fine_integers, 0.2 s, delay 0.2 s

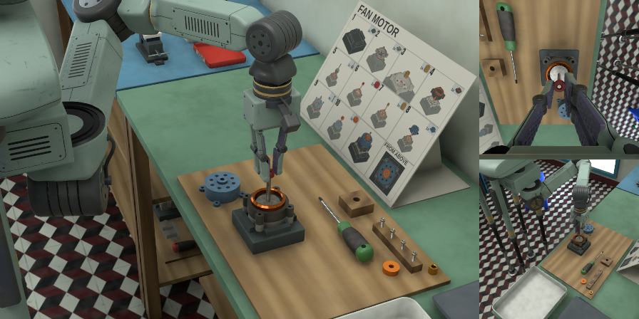R 571 -2 160, 0 -1 -100, -100 0 0, 17. Base. Camera 122 -944 864, 32 77 -55, 92 -38 0
57066,-179,16014,22180,-22154,7,1656,0,0,0

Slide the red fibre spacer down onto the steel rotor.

57121,-149,12116,22194,-22152,29,1134,5,-6,-2
